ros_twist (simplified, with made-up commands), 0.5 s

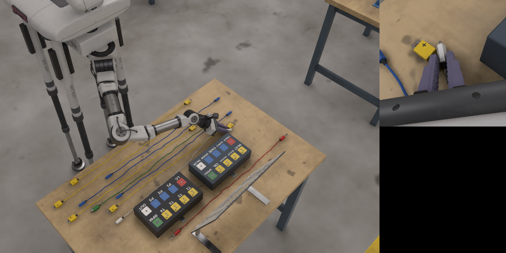R 767 334 16, 48 67 -57, 81 -59 -1, 14. Base. Camera 1579 -740 1649, -45 45 -77, 69 72 1

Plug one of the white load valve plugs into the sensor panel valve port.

twist: {linear: {x: 0.013, y: 0.018, z: 0.004}, angular: {x: 0.00, y: 0.00, z: 0.00}}
gripper: {position: 0.029}
cmd_vel: {linear: {x: 0.000, y: 0.000}, angular: {z: 0.000}}
